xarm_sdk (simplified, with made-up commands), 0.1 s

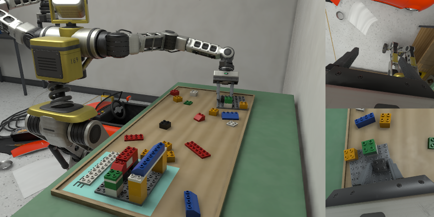R 239 -640 857, -57 -11 -81, -19 98 0, 44. L 289 364 1074, 0 0 -100, 0 -100 0, 110. Base. Camera -951 -834 1272, 86 36 -37, 38 -92 0
right.set_servo_cartesian([238.7, -640.2, 856.5, -179.9, -35.9, -168.9])
right.set_gripper_position(343)
left.set_servo_cartesian([288.5, 363.7, 1073.7, -180.0, 0.0, 0.0])
left.set_gripper_position(850)
base.move(0.0, 0.0, 0.0)

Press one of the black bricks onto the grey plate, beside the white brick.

right.set_servo_cartesian([239.6, -639.9, 858.6, -180.0, -35.4, -168.8])
left.set_servo_cartesian([288.4, 364.2, 1073.5, -180.0, 0.0, 0.0])
base.move(-0.1, 0.0, 0.0)
